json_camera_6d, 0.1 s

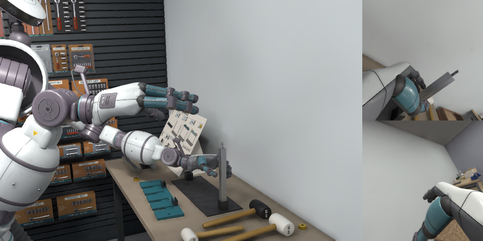R -19 -25 851, 85 20 48, 52 -18 -84, 119, tips 21 -14 152, 30 130 154, 6 130 155. L 155 206 1522, 38 34 -86, -92 10 -37, 33, tips 21 -31 153, 30 -85 155, 6 -85 154. Base. Camera 693, -4 -98 -22
{"right": {"position": [-0.019, -0.025, 0.851], "rotation": [0.082, -0.961, 0.263, 0.516, -0.185, -0.836], "gripper": 0.119, "thumb": [0.021, -0.014, 0.152], "index": [0.030, 0.130, 0.154], "middle": [0.006, 0.130, 0.155]}, "left": {"position": [0.155, 0.206, 1.522], "rotation": [0.042, -0.935, -0.353, -0.924, 0.097, -0.369], "gripper": 0.033, "thumb": [0.021, -0.031, 0.153], "index": [0.030, -0.085, 0.155], "middle": [0.006, -0.085, 0.154]}, "base": [0.000, 0.000, 0.000]}

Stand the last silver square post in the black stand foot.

{"right": {"position": [-0.019, -0.025, 0.851], "rotation": [0.082, -0.961, 0.263, 0.516, -0.185, -0.836], "gripper": 0.119, "thumb": [0.021, -0.014, 0.152], "index": [0.030, 0.130, 0.154], "middle": [0.006, 0.130, 0.155]}, "left": {"position": [0.141, 0.198, 1.547], "rotation": [0.046, -0.928, -0.370, -0.924, 0.101, -0.368], "gripper": 0.033, "thumb": [0.021, -0.031, 0.153], "index": [0.030, -0.085, 0.155], "middle": [0.006, -0.085, 0.154]}, "base": [0.000, 0.000, 0.000]}
